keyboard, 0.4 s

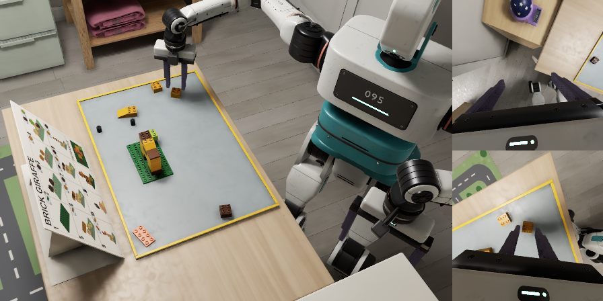R -103 1137 1219, -1 100 0, 99 1 -14, 42. L 370 909 482, 0 100 0, -81 0 58, 128. Base. Camera 1193, 5 77 63, 100 -6 0

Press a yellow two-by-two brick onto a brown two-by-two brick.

R> f25 w1
